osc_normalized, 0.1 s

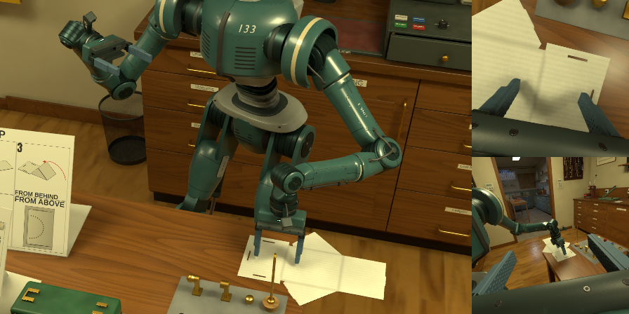R 351 -134 360, 1 100 -7, 99 0 13, 110. L 405 364 24, 23 9 -97, 38 -92 0, 90. Base. Camera 1415 916 1202, -66 -44 -61, -58 82 3

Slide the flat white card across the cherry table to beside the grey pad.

[0.000, 0.000, 0.000, 0.000, 0.000, 0.000, -1.00, -0.008, -0.014, -0.026, 0.000, 0.000, 0.000, -0.64, 0.000, 0.000, 0.000]
